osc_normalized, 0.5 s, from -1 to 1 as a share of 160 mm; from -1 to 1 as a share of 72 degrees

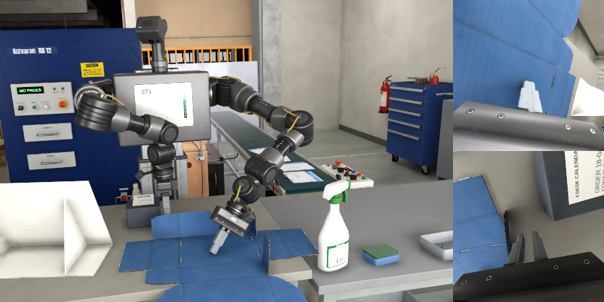R 338 -37 112, 2 2 -100, -99 13 -2, 16. L 557 77 57, 26 -60 -76, -12 -80 59, 0. Base. Camera 1646 -158 626, -94 25 -23, 26 97 -3

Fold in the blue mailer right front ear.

[-0.013, 0.002, -0.034, -0.009, 0.008, -0.002, 0.45, 0.000, 0.000, 0.000, 0.000, 0.000, 0.000, 1.00, 0.000, 0.000, 0.000]
